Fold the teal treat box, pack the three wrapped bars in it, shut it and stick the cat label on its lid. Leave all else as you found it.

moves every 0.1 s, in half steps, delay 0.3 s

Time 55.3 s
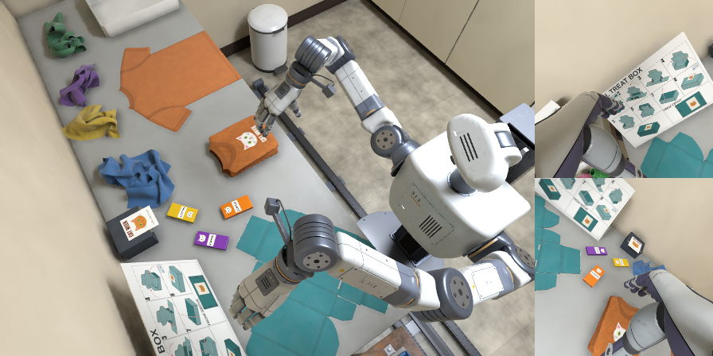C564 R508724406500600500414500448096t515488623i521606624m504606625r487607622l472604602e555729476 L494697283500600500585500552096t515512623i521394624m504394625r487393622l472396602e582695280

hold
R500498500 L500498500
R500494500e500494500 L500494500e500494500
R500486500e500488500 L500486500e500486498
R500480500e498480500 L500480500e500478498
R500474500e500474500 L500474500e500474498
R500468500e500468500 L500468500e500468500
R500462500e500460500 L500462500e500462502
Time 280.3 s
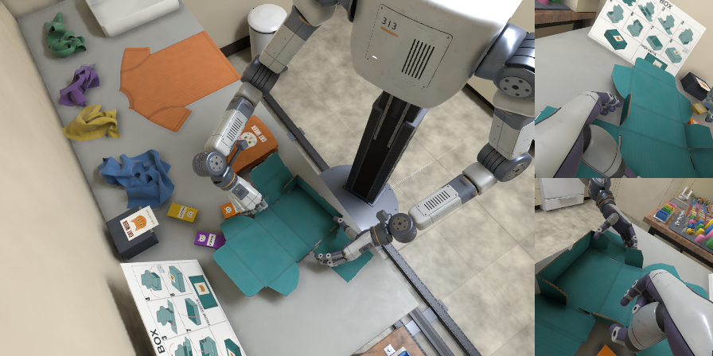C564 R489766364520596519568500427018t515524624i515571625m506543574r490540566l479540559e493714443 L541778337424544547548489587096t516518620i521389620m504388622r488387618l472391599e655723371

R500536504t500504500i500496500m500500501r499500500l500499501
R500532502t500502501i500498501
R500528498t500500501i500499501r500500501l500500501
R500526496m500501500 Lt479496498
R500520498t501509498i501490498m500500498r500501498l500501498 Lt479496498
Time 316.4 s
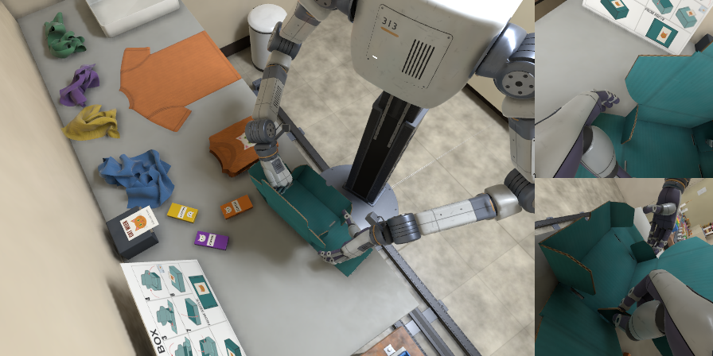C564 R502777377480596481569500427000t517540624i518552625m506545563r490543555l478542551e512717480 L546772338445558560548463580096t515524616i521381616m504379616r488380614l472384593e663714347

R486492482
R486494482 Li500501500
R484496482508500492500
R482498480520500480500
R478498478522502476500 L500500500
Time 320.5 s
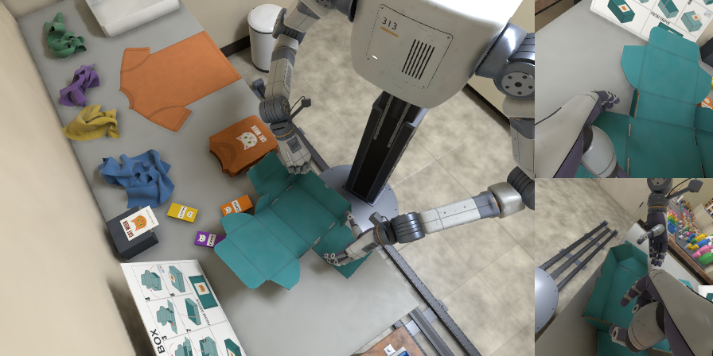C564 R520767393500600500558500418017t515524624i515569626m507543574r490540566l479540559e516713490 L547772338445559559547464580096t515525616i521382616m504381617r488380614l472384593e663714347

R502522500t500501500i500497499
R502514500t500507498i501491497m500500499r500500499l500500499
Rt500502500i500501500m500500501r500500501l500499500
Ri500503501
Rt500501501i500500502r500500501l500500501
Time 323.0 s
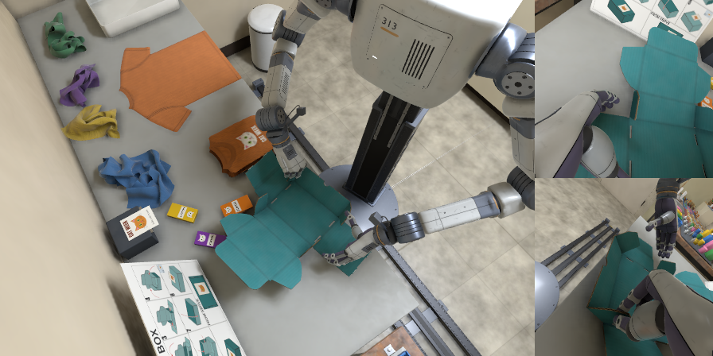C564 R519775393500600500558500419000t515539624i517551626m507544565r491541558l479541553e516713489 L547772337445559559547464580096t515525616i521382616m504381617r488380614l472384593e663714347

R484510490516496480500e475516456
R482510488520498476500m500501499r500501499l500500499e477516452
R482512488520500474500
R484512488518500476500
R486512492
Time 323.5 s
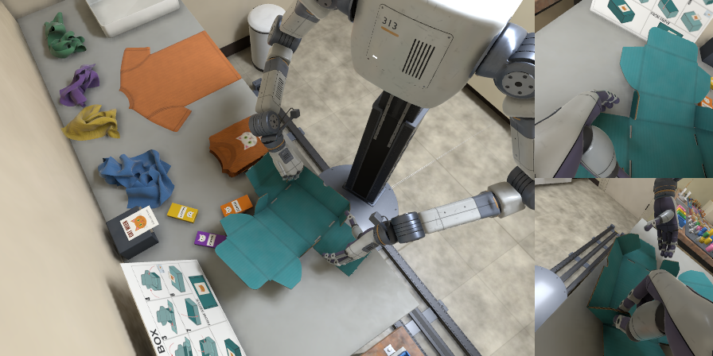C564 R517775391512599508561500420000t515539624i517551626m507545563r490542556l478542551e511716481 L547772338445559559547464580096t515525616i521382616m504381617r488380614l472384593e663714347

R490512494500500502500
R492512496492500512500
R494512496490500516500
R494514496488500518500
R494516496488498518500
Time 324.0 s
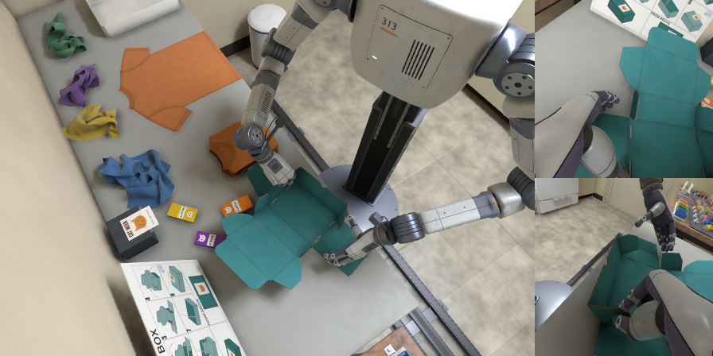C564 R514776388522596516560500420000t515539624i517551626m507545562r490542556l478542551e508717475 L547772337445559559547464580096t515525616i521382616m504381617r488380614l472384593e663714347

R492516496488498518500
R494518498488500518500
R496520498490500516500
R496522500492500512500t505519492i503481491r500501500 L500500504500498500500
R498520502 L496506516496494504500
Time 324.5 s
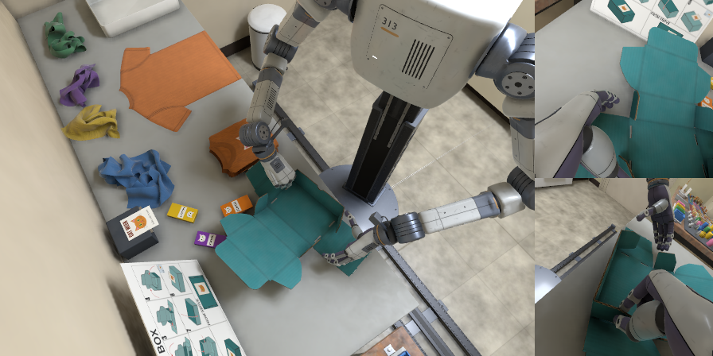C564 R511778386507600505561500421000t515539624i517551626m507545562r490542556l478542551e510717478 L547772337445559559547464580096t515525616i521382616m504381617r488380614l472384593e663714347

L492510528492488508500
L489510536490484508500
L491510534490486508500
L496506520492492506500
L498504506
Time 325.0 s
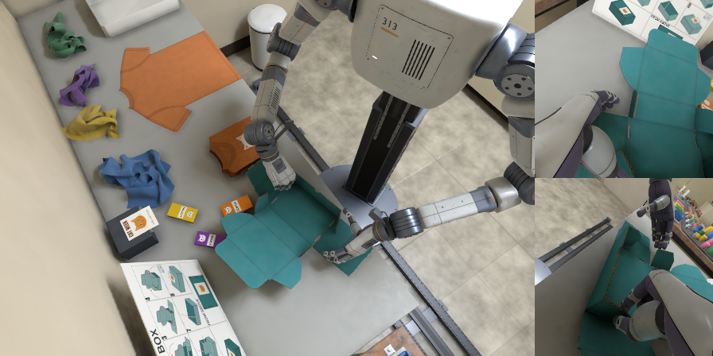C564 R510780385500600500561500421000t515539624i517551625m507545562r490543556l478542551e512717479 L545773341439559553544468584096t515525616i521382616m504381617r488380614l472384593e663718359

L498502498500498500500
hold
hold
Ri503482492 L496508502494504508500
L494516502490508514500
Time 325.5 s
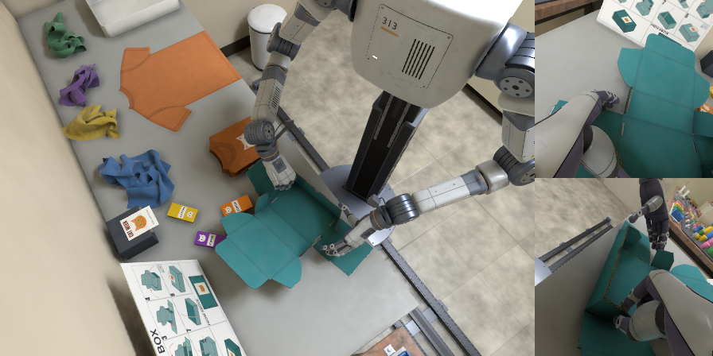C564 R510780385500600500561500421000t515539624i517550625m507545562r490543556l478542551e512717479 L544774344434559547539474588096t515525616i521382616m504381617r488380614l472384593e662720367

L496518500492506510500
L498514498496502504500
L500510498
hold
L498506500
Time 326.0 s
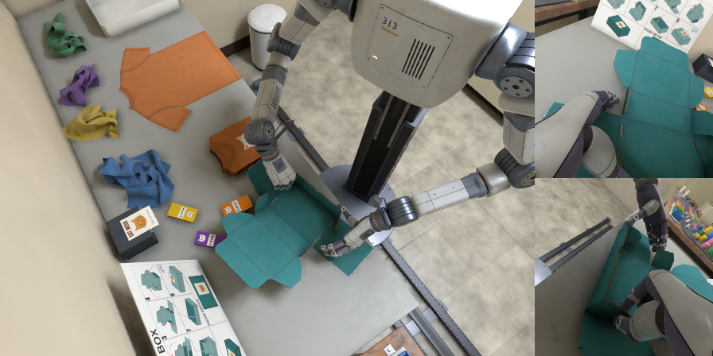C564 R510780385500600500561500421000t515539624i517551625m507545562r490543556l478542551e512717479 L543777345432557547544481588096t516526615i521382616m504381617r488380614l472384593e662719364

Lt495499500
L498506500t494499500
L498506498t493499501
Rt506520492 L498506498t493499501
L498508500t492498501
L498508500t491497501
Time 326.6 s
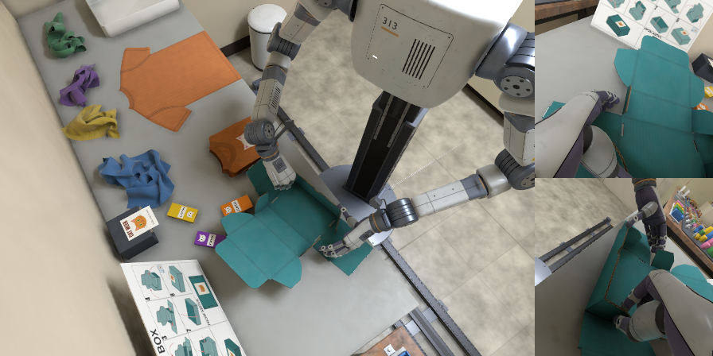C564 R510780385500600500561500421000t515539624i517551625m507545562r490543556l478542551e512717479 L544778345432557547545481587096t519526615i521382616m504381617r488380614l472384593e662719363

Lt490497501
hold
Lt489497501
Lt489496501
Lt488496501
Rt505515495i502487495
Rt502505499i501495499 L500510500t488495501
R500508502t500499500i500501500 L500512500t487495501
R500506500t500497500i500503500
R498504500500500500500t500495500i499504500 L498512498
Rt500488500i498514499m500499505r500498503l500499504
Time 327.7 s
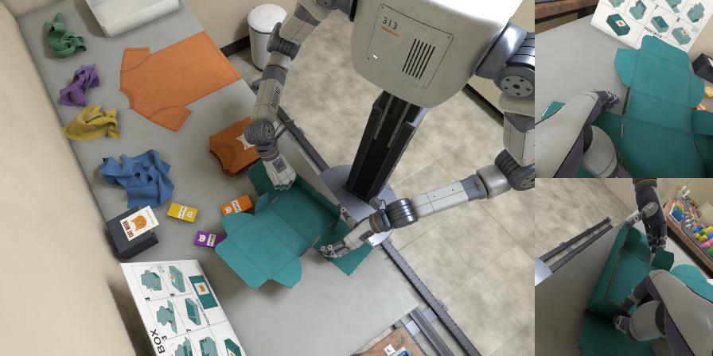C564 R510781385500600500561500421000t515538624i517552626m507545562r490543556l478542551e512717479 L543778345432556547544480587096t518526615i521382616m504381617r488380614l472384593e662719363

R498494500t501494500i499509499m500500504r500497504l500499503
R500468498t500491500i499512500m500499504r500498507l501498505 Lt486495502
R496444496t500496500m500498505l501500503
R484436488502498498500t500495500i500506500m500499504r500499503l500500503e480496494 Lt485494502
R468444476504494496500r500500502l500500502 Lt484493501
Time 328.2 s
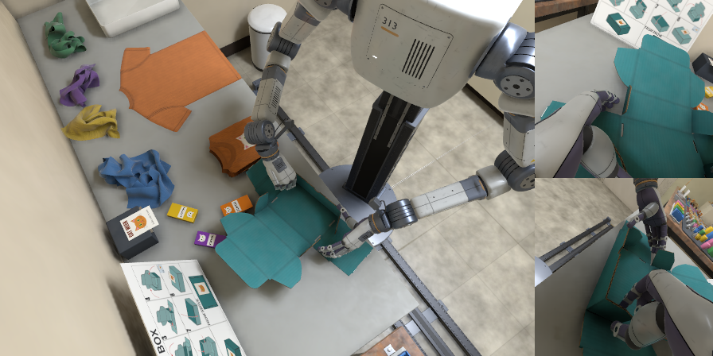C564 R511778385500600500561500421012t515528624i515565625m507545567r490540560l478540554e511716480 L543778344432556548545479587096t518526615i521382616m504381617r488380614l472384593e662719362

R445464453506490492500i500501500m499500502r500500502
R423486437510488488500m499500504r500500502l500500501 Lt484493501
R413494427512486488500m500500502l500500501 Lt485493502
R421494433510486488500m500500502
R451494457
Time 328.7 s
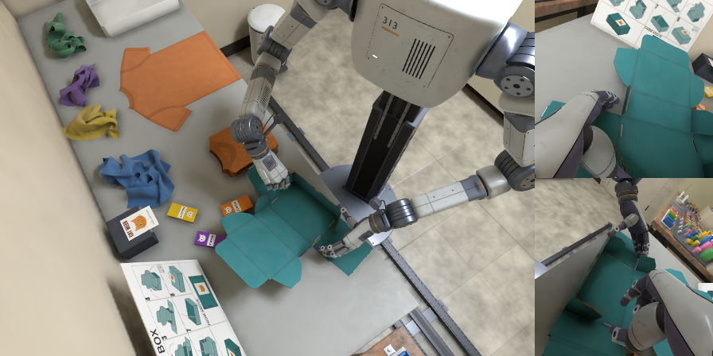C564 R500766377505600505566500425019t515523624i515571625m506543572r490540565l478540558e500716468 L543778345432556548544479587096t516526615i521382616m504381617r488380614l472384593e662719362

R482498486502498498500l501499501
hold
L502512500
R498506498
R500520496t501505499i501494499m500501499l500500499 Lt485492502
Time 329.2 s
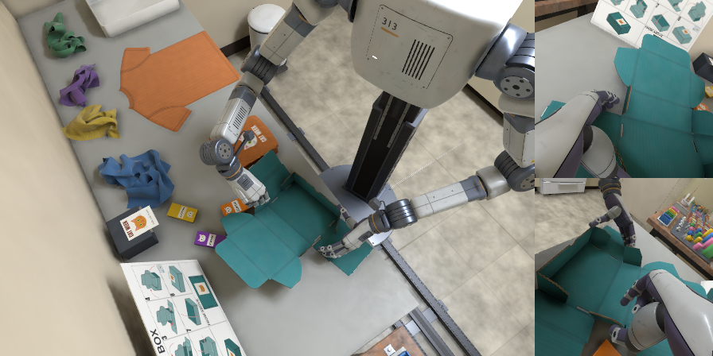C564 R489765368510599510570500429019t515523624i515571625m506543574r490540566l479539559e493714453 L543778345432556548544479587096t517526615i521382616m504381617r488380614l472384593e662719362

R502534498500498500500t500504500i500496500m500501500l500501500
R500534500i500496500l500500501 Lt484492502
R500530500t500502501i499497501m500500501l500500501
R498528498t500502500i500497500 Lt485493502
R498526498t500501500i500499500
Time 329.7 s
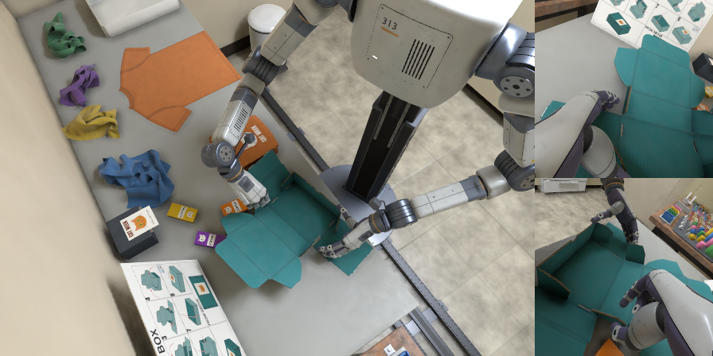C564 R489770368510599510571500430014t515527624i516567625m506544574r490540566l479539559e494715452 L543778345432556548544479587096t517526615i521382616m504381617r488380614l472384593e662719363

Rt500506499i501493498m500500499l500500499
R500506500t500502500i500499500m500500501 Lt486493502
Rt500505499i500494499m500500499
Rt500502501i500498501m500500501
R498500498t500502501i500497501l500500501 Lt487493503
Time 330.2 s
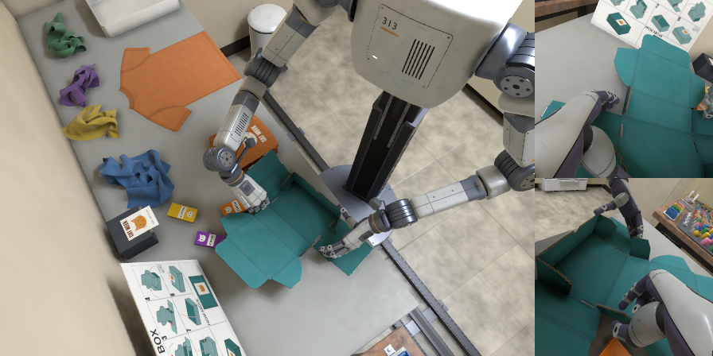C564 R489775368510599510571500430006t515531624i516561625m506544574r490540566l479539559e495716451 L543778344432556548544479587096t517526615i521382616m504381617r488380614l472384593e662719363

Rt499502501i500497501
Rt500505500i501494500
Rt500506500i501493500 Lt485492502
Rt500506500i501494500
Ri500497500
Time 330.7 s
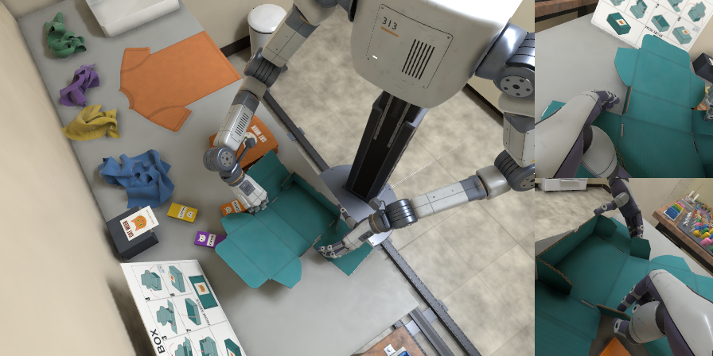C564 R489775368510599510571500430000t515535625i516556626m506543575r490540566l478539560e495716451 L543778344432556548544479587096t518527615i521382616m504381617r488380614l472384593e662719362

Rt501508497i501491497m500500499l501500499
Rt502515494i503484494m500500497r500500497l501500497 Lt486492503
Rt502520491i504479490
Rt502519492m500500497r500500497l501500497
Rt502520492i502479491m500500497r500500497l501500497 Lt485492503
Ri503480491m500500497r500500497
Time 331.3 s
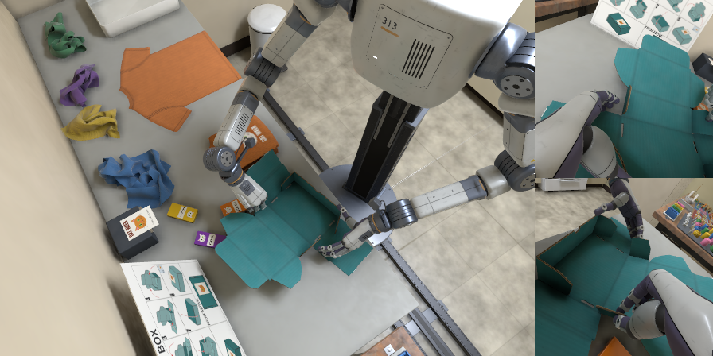C564 R489775368510599510571500430000t515539624i518552626m506544573r490540564l479539558e495716451 L543778344432556548544479587096t518526615i521382616m504381617r488380614l472384593e662719362

Rm500500497r500500497l500500498
R500502500t503521492m500500497r500500497l500500498
R500504500498500502500 Lt485491502
R500506502m500500497r500501498l500501498
Lt484491502
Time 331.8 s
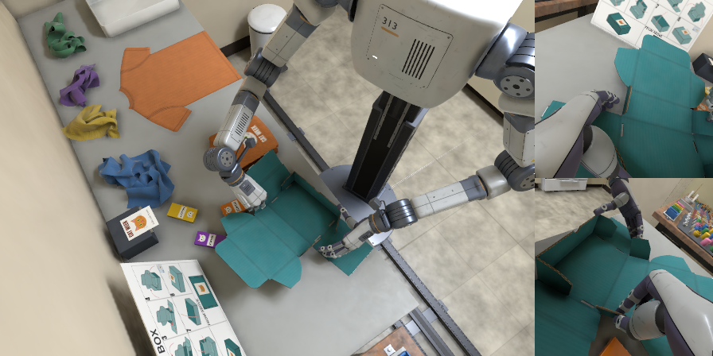C564 R489775368510599510571500430000t515539624i517551626m506544568r491540560l479539554e495716452 L543778344432556548544479587096t517527615i521382616m504381617r488380614l472384593e662719362

Rm500500497 Lt485492503
Rm500501498r499501499l500501499
hold
R504504502498500504500
R510504508492500510500r500502499l500501499 Lt484491502
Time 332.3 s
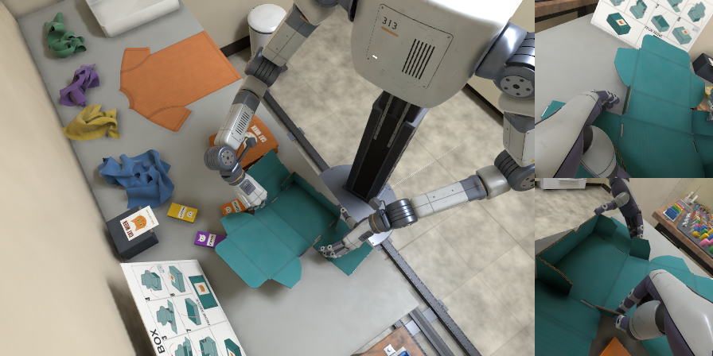C564 R489775368509599509571500430000t515539624i517551625m506544563r490541557l479541552e495716452 L543778344432556548544479587096t517526615i521382616m504381617r488380614l472384593e662719363

R514504512486500514500
R516504516484500518500e529508550
R518506516482500520500e531506552 Lt485491503
R520506514482500520500 Lt486492503
R518508514482500518500
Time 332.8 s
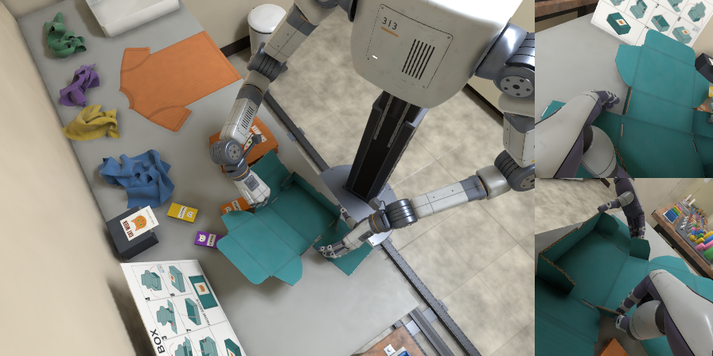C564 R491775370499600499571500429000t515539624i517551625m506545563r490543556l478542551e499717460 L543778345432556548544479587096t517526615i521382616m504381617r488380614l472384593e662719362

R518510514482500518500
R518512514484498518500 Lt485491503
R516512512488498514500
R514512510492500508500
R512512508498500502500
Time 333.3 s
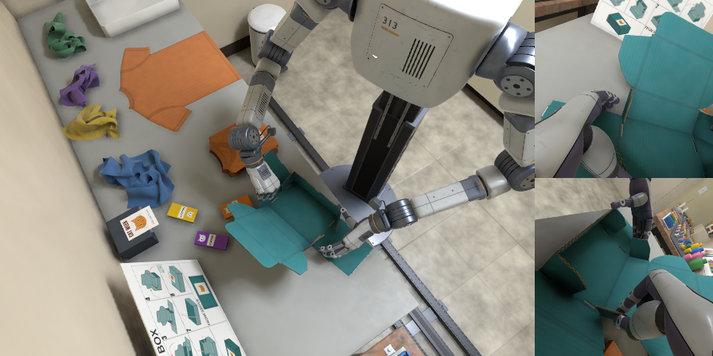C564 R495775373482597482571500429000t515539624i517551625m506545563r490543556l478542551e506717473 L543778345432556548544479587096t517526615i521382616m504381617r488380614l472384593e662719362

R512514510
R512516508504500498500
R512516508
R512516508
R512518508502500498500
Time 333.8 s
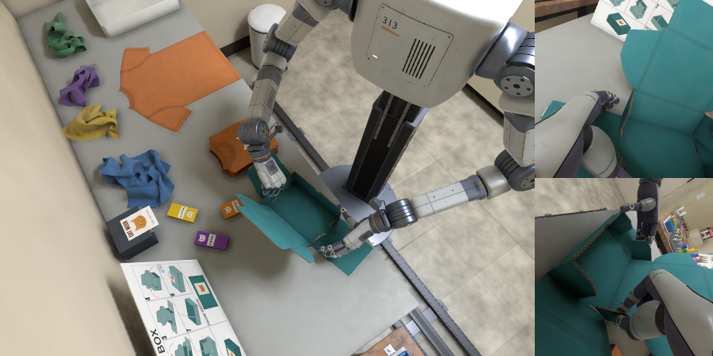C564 R499776375479595479571500429000t515539624i517551625m506545563r490543556l478542551e509716478 L543778344432556548544479587096t517526615i521382616m504381617r488380614l472384593e662719362

R510518506
R510520506504500496500
R510524506
R506522504
Lt485491503
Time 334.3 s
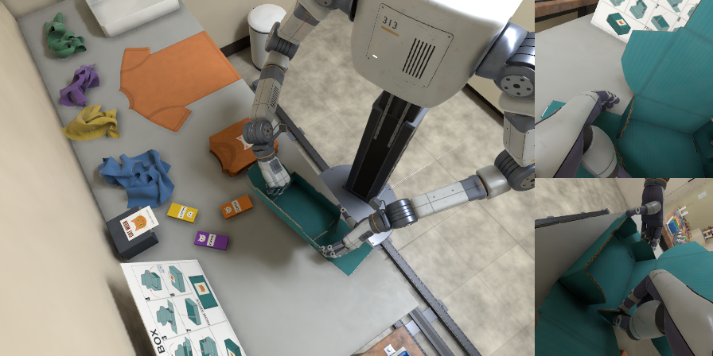C564 R502778377480596480571500429000t515539624i517551625m506545563r490543556l478542551e511717479 L543778345432556548544479587096t517526615i521382616m504381617r488380614l472384593e662719362

R498510498
hold
hold
L498512500494504500500
Rt504521491i503481492 L494512502494508500500t485490503
L490512502494512502500
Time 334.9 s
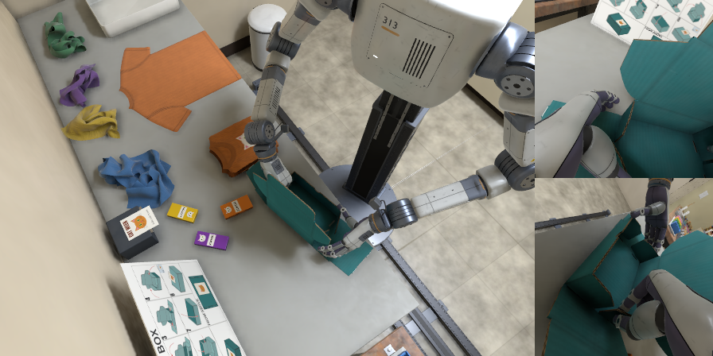C564 R503780378480596480571500429000t515539624i517551625m506545563r490543556l478542551e511717480 L543778345432556548544479587096t517526615i521382616m504381617r488380614l472384593e662719363

L490514502494516502500
L488514502494518500500
L490512502496516500500
L490512504496516502500
L490514504494516502500
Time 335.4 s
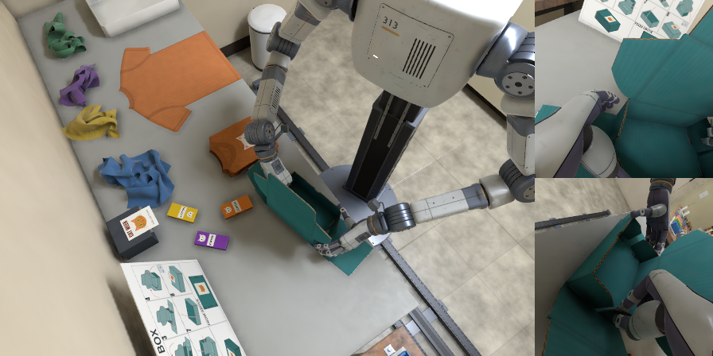C564 R503780378480596480571500429000t516539624i518551626m506545563r490543556l478542551e511717479 L541778346438556555554480581096t516526615i521382616m504381617r488380614l472384593e660716350

L492512504494514502500
L494514502494510500500
L496514502494506500500
hold
hold
